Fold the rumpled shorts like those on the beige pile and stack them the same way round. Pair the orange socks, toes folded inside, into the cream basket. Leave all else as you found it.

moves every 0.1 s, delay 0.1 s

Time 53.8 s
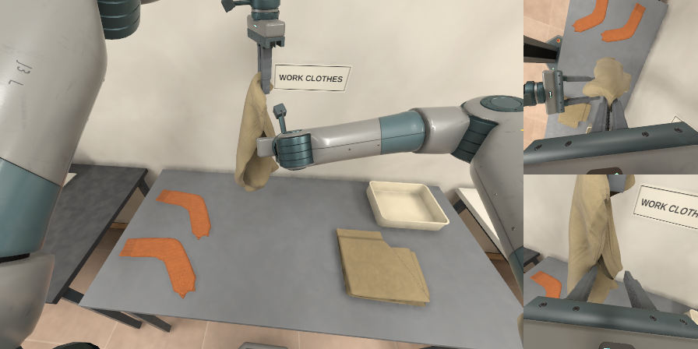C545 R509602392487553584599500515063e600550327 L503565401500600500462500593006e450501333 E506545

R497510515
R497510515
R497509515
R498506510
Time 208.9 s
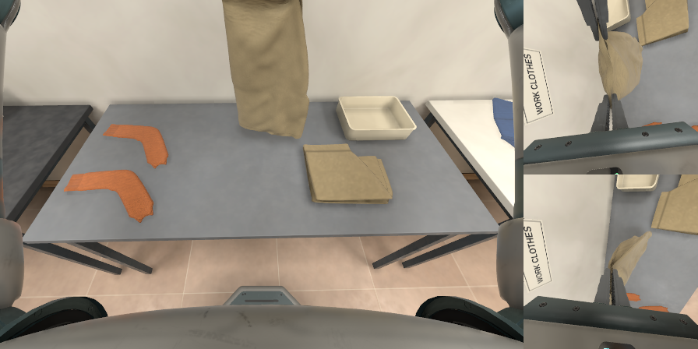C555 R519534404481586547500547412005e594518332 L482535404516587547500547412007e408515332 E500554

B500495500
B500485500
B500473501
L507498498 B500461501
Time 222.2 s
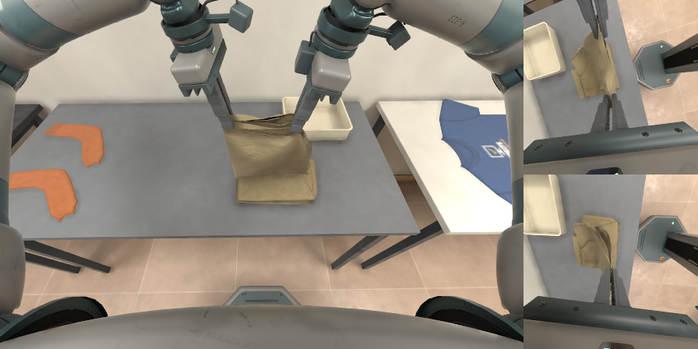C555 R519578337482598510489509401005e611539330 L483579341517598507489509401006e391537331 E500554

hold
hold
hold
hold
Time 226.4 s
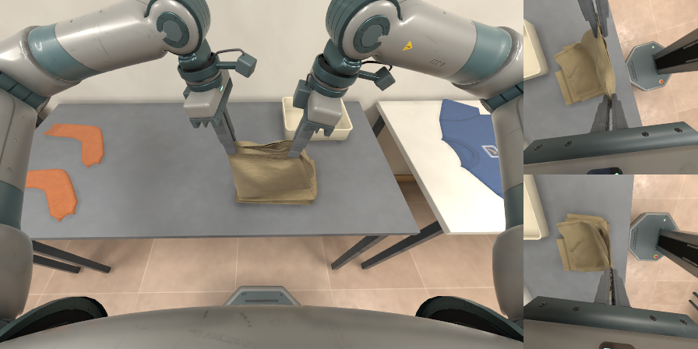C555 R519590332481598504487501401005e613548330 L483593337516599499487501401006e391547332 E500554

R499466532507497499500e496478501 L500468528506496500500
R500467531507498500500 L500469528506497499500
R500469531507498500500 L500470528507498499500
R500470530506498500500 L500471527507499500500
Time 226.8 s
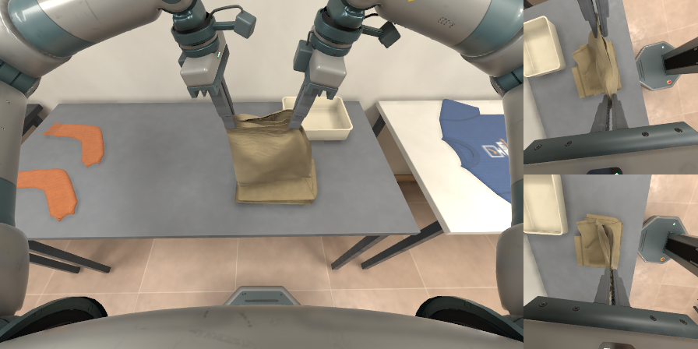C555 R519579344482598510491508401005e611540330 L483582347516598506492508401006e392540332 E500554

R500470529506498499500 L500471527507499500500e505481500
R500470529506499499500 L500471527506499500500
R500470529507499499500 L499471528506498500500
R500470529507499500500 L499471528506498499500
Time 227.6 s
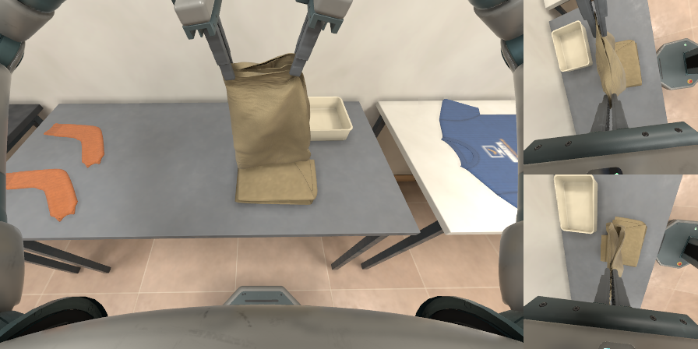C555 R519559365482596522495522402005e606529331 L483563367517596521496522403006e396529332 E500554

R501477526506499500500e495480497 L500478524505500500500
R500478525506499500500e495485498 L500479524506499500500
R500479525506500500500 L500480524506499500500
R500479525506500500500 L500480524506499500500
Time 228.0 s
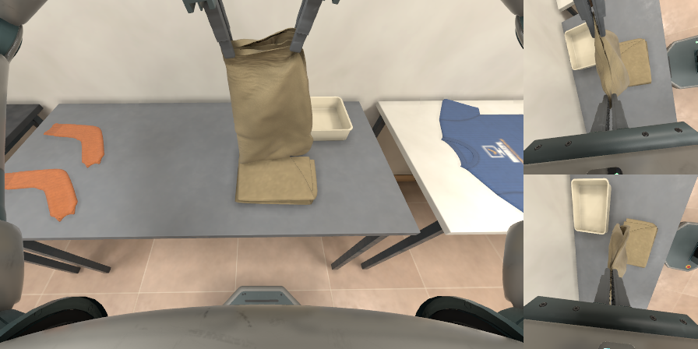C555 R519552374482594528496528404005e604522330 L483555376517595526496527404006e399525332 E500554

R500479525506500500500 L500480524505500500500
R500479524505499500500 L499480524505500500500
R500479524505499500500 L499480524505499500500
R500479523505500500500 L500481523505499500500
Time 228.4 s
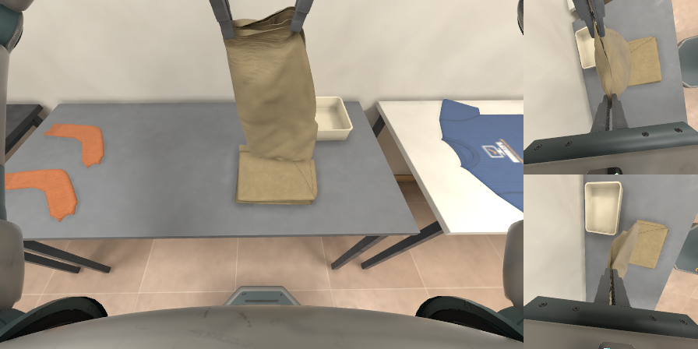C555 R519545383482593533497533406005e601519330 L483549385517593532497533406006e402522332 E500554

R500485515504500500500 L500486515
R500492507 L500492507503500500500
hold
hold
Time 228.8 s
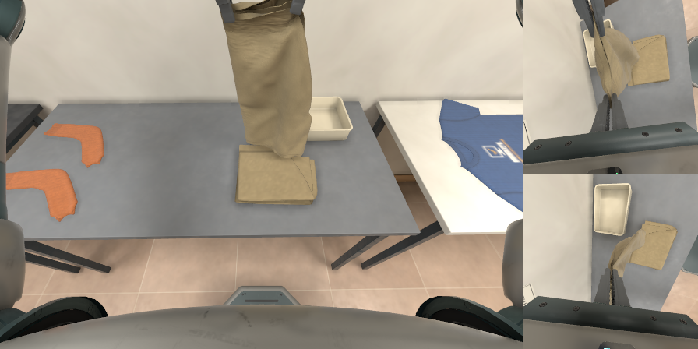C555 R519540390482591536497537407005e599516330 L483544391516592535497536407006e404520332 E500554

R500498498
hold
hold
hold
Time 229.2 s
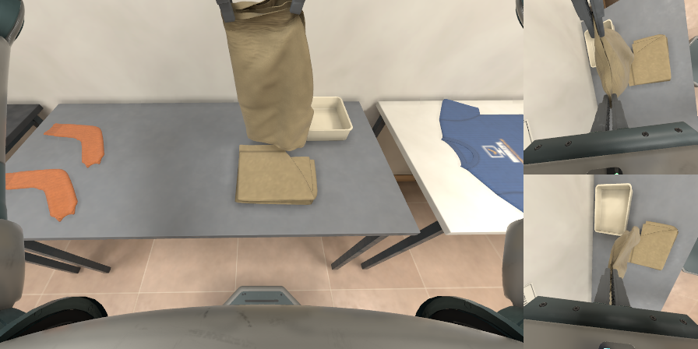C555 R519540390482591537497537407005e599516330 L483544391517592536497537407006e404520332 E500554

hold
hold
hold
hold
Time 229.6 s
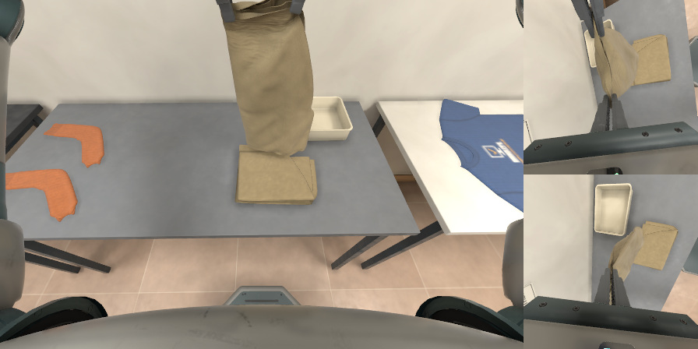C555 R519540390482591537497537407005e599516330 L483544391517592536497537407006e404520332 E500554

hold
hold
hold
hold
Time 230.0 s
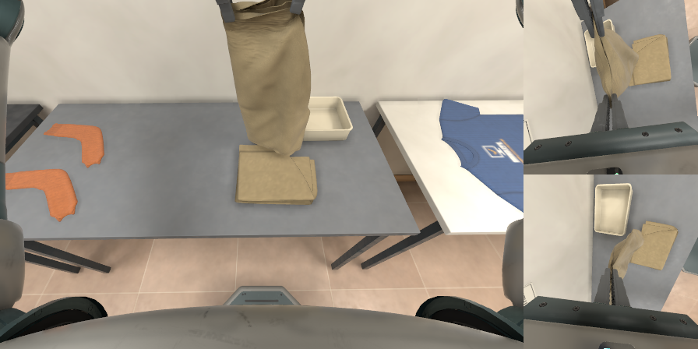C555 R519540390482591537497537407005e599516330 L483544391517592536497537407006e404520332 E500554

hold
hold
hold
hold
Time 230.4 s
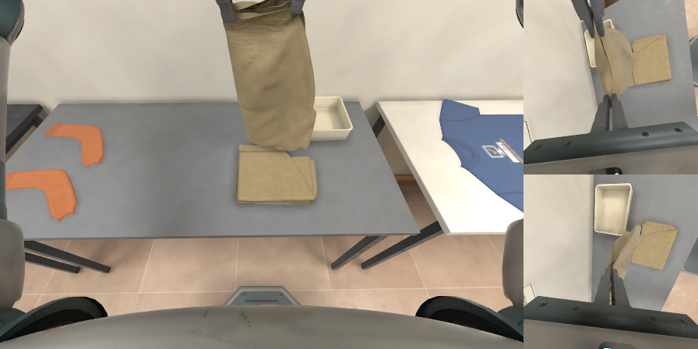C555 R519540390482591537497537407005e599516330 L483544391517592536497537407006e404520332 E500554

hold
hold
hold
hold
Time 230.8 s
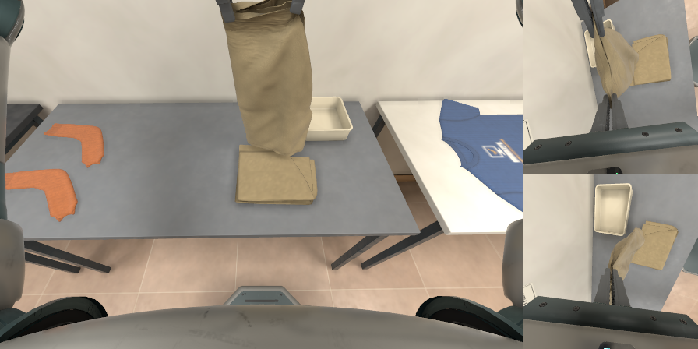C555 R519540390482591537497537407005e599516330 L483544391517592536497537407006e404520332 E500554

hold
hold
hold
hold
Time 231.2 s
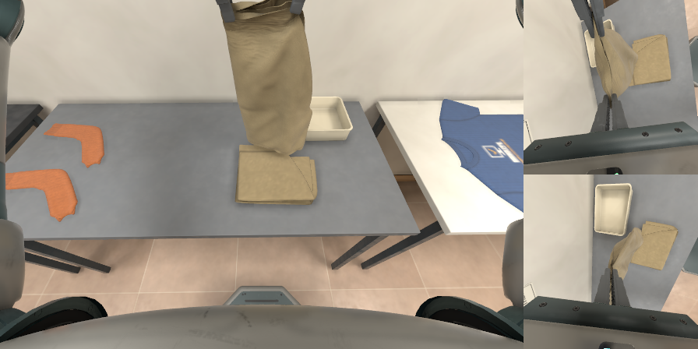C555 R519540390482591537497537407005e599516330 L483544391517592536497537407006e404520332 E500554

hold
hold
hold
hold
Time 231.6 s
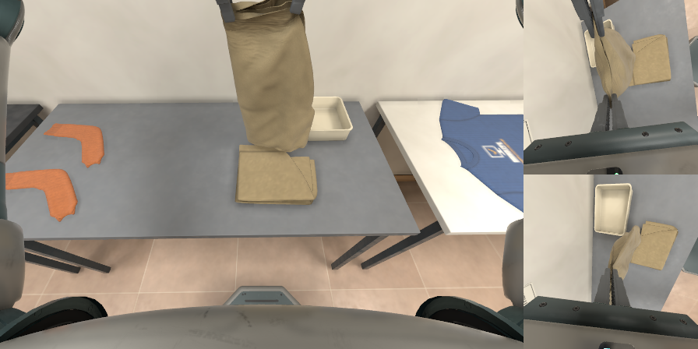C555 R519540390482591537497537407005e599516330 L483544391517592536497537407006e404520332 E500554

hold
hold
hold
hold
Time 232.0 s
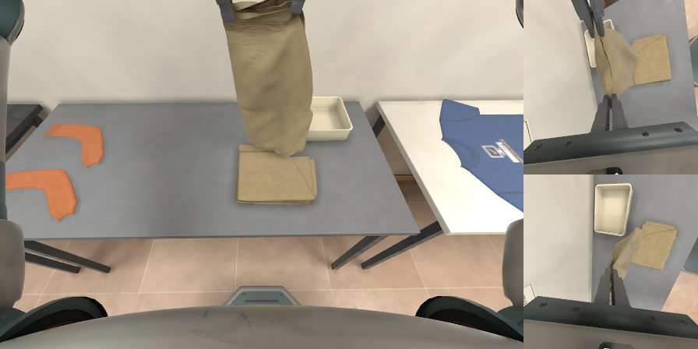C555 R519540390482591537497537407005e599516330 L483544391517592536497537407006e404520332 E500554

hold
hold
hold
hold
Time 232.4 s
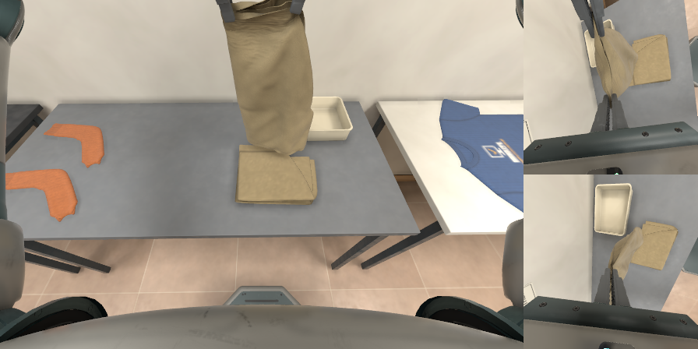C555 R519540390482591537497537407005e599516330 L483544391517592536497537407006e404520332 E500554

hold
hold
hold
hold
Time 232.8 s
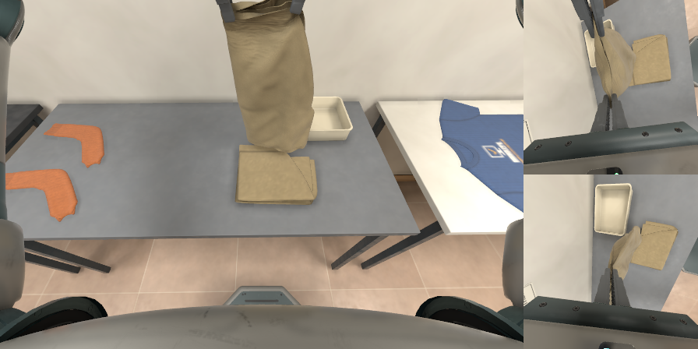C555 R519540390482591537497537407005e599516330 L483544391517592536497537407006e404520332 E500554

hold
hold
hold
hold
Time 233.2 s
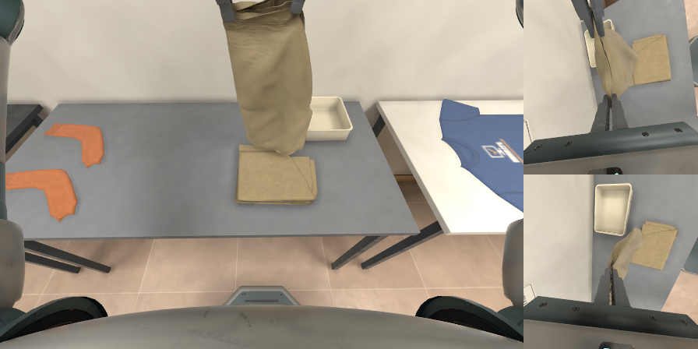C555 R519540390482591537497537407005e599516330 L483544391517592536497537407006e404520332 E500554

hold
hold
hold
hold
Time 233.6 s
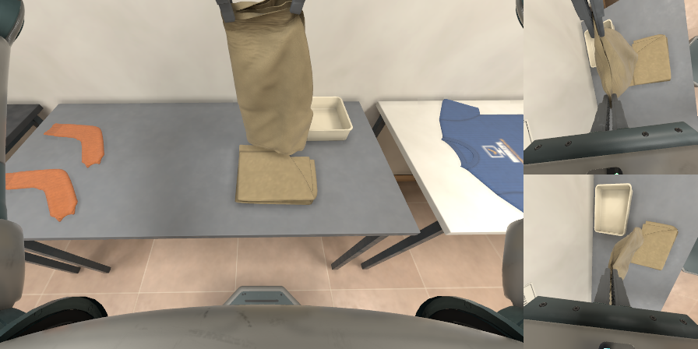C555 R519540390482591537497537407005e599516330 L483544391517592536497537407006e404520332 E500554

hold
hold
hold
hold
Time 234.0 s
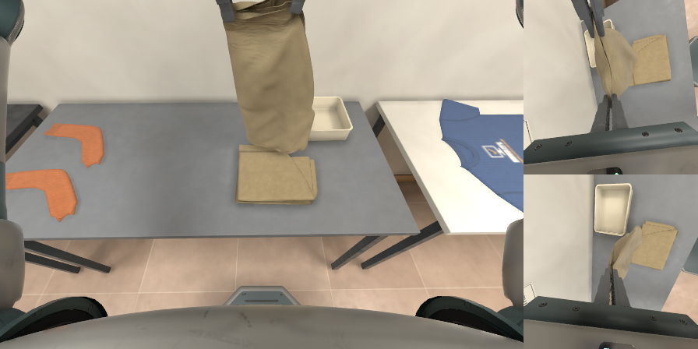C555 R519540390482591537497537407005e599516330 L483544391517592536497537407006e404520332 E500554

hold
hold
hold
hold
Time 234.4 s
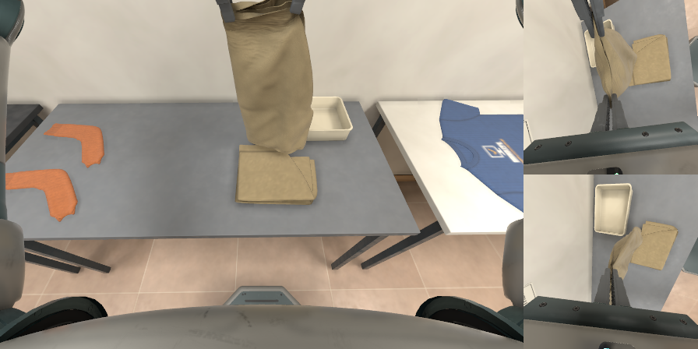C555 R519540390482591537497537407005e599516330 L483544391517592536497537407006e404520332 E500554

hold
hold
hold
hold
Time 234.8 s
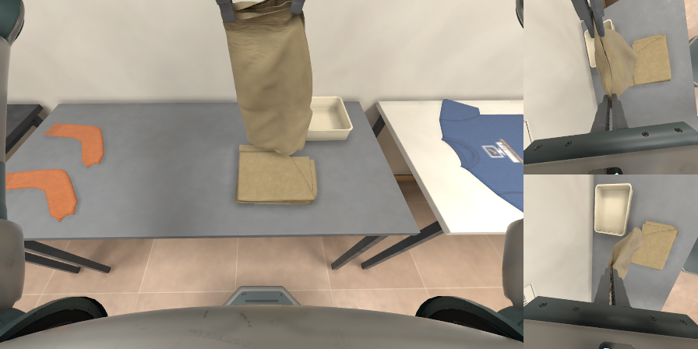C555 R519540390482591537497537407005e599516330 L483544391517592536497537407006e404520332 E500554

hold
hold
hold
hold
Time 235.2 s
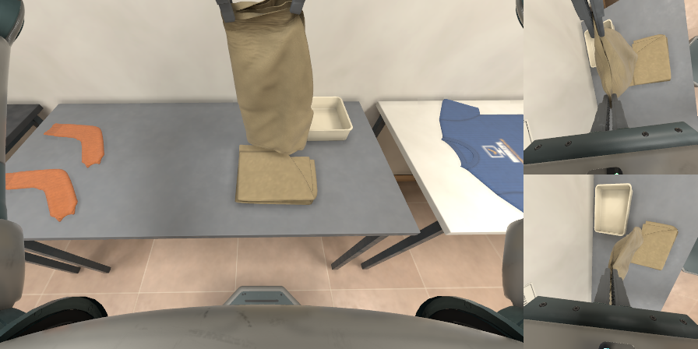C555 R519540390482591537497537407005e599516330 L483544391517592536497537407006e404520332 E500554

hold
hold
hold
hold
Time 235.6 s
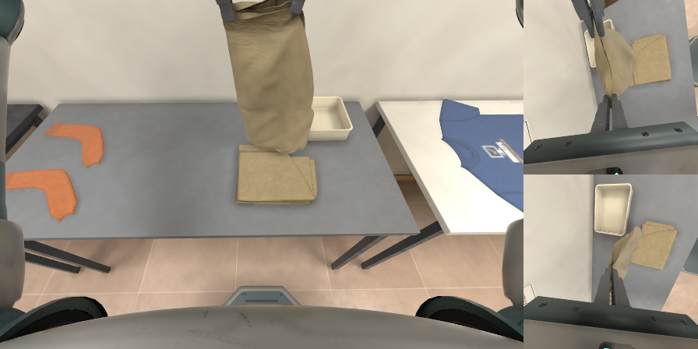C555 R519540390482591537497537407005e599516330 L483544391517592536497537407006e404520332 E500554

hold
R500501491500500500500 L499501492499500500500
R499504484499500500500 L499504485
R499505479498500500500 L498506479498500500500
R499506477 L498507477498500499500
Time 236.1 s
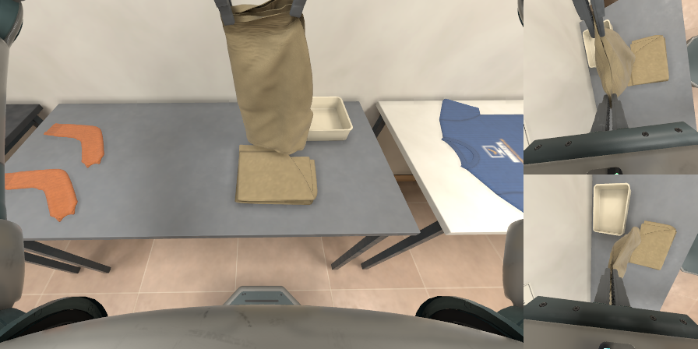C555 R519541387482591536497536407005e599517330 L483545388517592535497536407006e403520332 E500554

R499507477498500500500 L498508477497501499500
R499509476497500500500 L499509477497501500500e492505498
R499510476497501500500 L499511477497501500500e493504498
R499512476497501500500 L499513476497500500500
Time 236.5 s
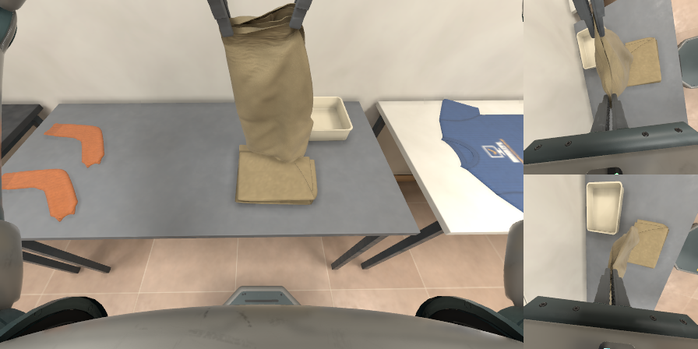C555 R519544380482592534497534406005e602518329 L482548381517593532497533406006e400522332 E500554

R499514475496500500500 L499515475496500500500
R499516474496500500500 L499516475496500501500
R500517474496500500500 L499516475496500501500
R500518474496500500500 L499517475496501500500
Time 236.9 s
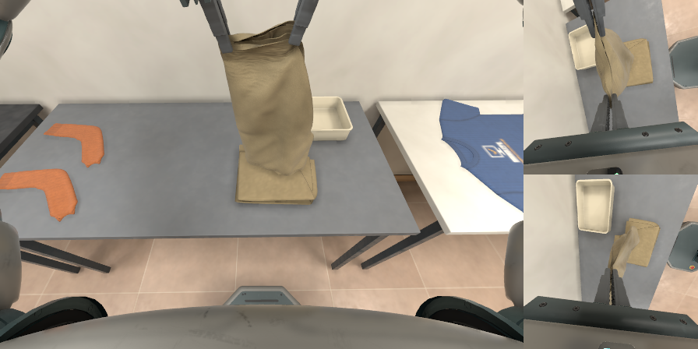C555 R518549371482594530496530405005e604520329 L482554373517594528496529404006e397524331 E500554

R500518474496500500500 L500517475496501500500
R500518474496500500500 L500518475496500500500
R500520474496500500500 L500520474496500500500
R500522473495500500500 L499521473495500500500
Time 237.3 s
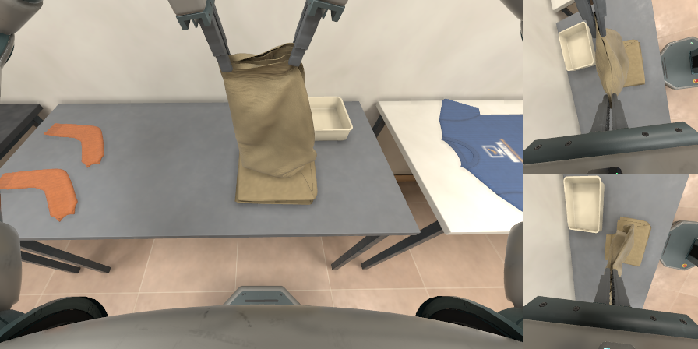C555 R518556363482595526496526403005e606523329 L482560365517596524496525403006e395527331 E500554

R500523473495500500500 L499523473495500500500
R500523473495500500500 L500523473495500501500
R500524473494500500500 L500524473495500501500
R500525473494500500500 L500524472494500501500
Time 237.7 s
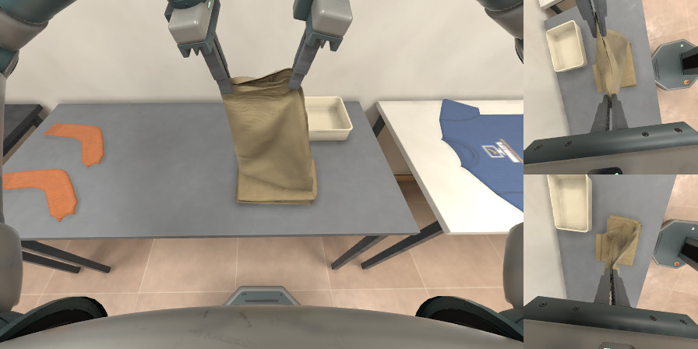C555 R518565354482596521496520402005e609527329 L482568356517597519496520402006e392532330 E500554

R501525472494500500500 L500525472494500500500
R500523474495500500500 L500523474495501500500
R500515481 L500516481
L500507490498500500500
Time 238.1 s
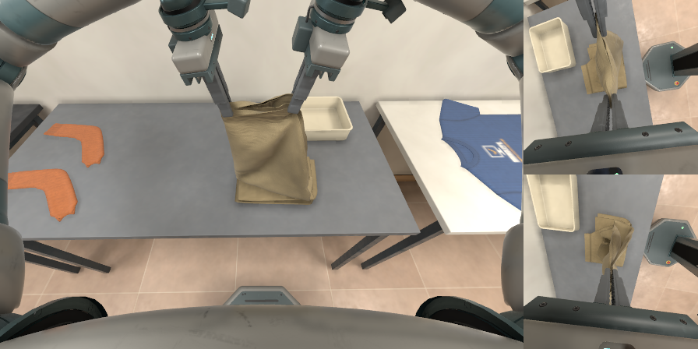C555 R518573346482597515495514401005e610532329 L482577347517598513495514401006e391537330 E500554

hold
hold
hold
hold
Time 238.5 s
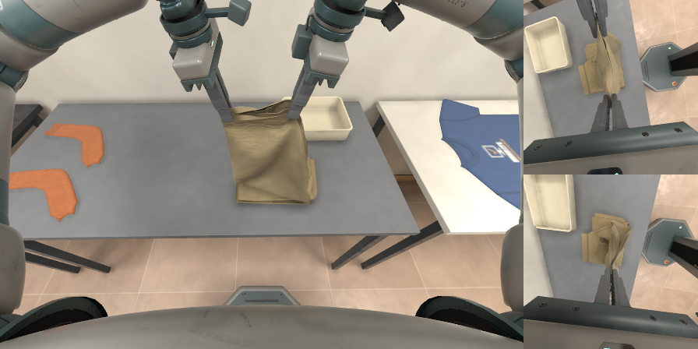C555 R518575344482597514495513401005e611533329 L482578346517598512496513401006e390538330 E500554

hold
hold
hold
hold
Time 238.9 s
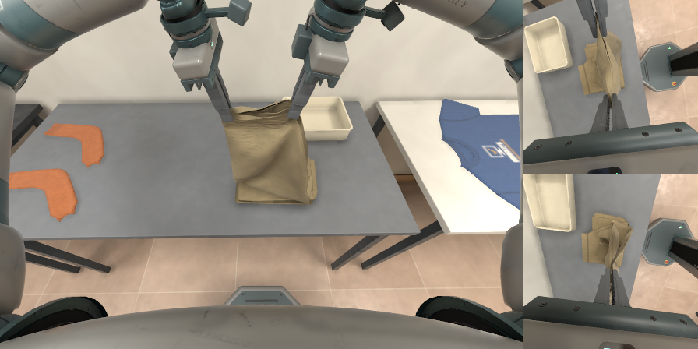C555 R518575344482597514495513401005e611533329 L482578346517598512496512401006e390538331 E500554

hold
hold
hold
hold
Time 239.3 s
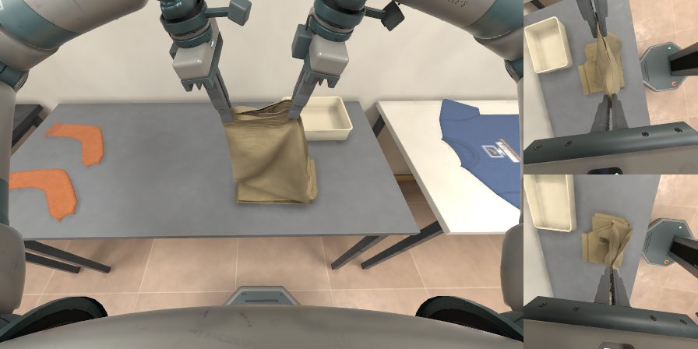C555 R518575344482597514495513401005e611533329 L482578346517598512496512401006e390538331 E500554

hold
hold
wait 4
R501489508501500500500e500494499 L500488508501500500500
R501478517503500500500e498488499 L500478517503501500500
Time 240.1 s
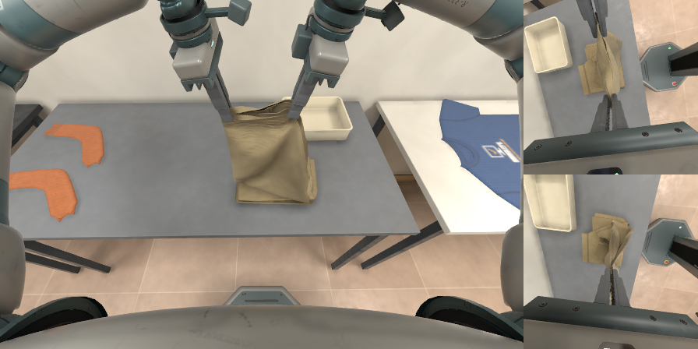C555 R518574344482597514495513401005e611533329 L482578346517598512496512401006e390538331 E500554

R501470524504500500500e496484499 L501469524504501500500
R501468525505501500500 L501467526505501500500
R501468526505501500500 L501467527505500500500
R501468526505501500500 L501467527506500500500e508481500
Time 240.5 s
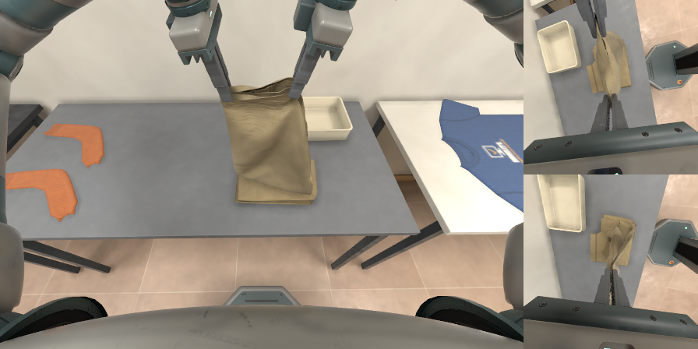C555 R518565353482597518495517402005e609528329 L482569355517597516495517402006e392533331 E500554

R501468526505500500500 L501467526506501500500
R501469526505500500500 L500468526506501500500
R501470526506500500500 L500469527506501500500
R501472526506501500500 L501471528506500500500
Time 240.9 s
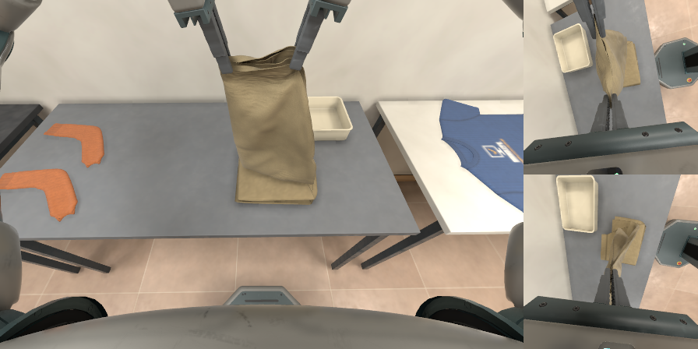C555 R518555362482596523495523403005e607523329 L482557364517596521494523403006e395527331 E500554

R502474526506501500500 L501473528506500500500
R502475527507501500500 L501474527506500500500
R501475527507501499500 L501474527507500499500
R501475527507501499500 L501475527507501499500
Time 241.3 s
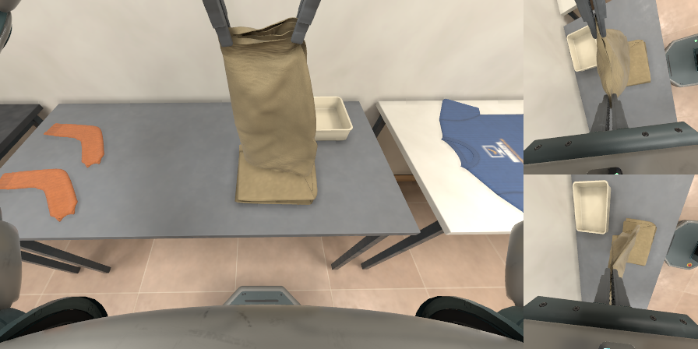C555 R519546372482594530494529404005e604519329 L483548374517595527494529404006e399522331 E500554

R501477526507501499500 L501476527507501500500
R501480525506501500500 L501478526506501500500
R501484524505500500500 L501483525505500500500
R502488523504500500500 L501488523504500500500
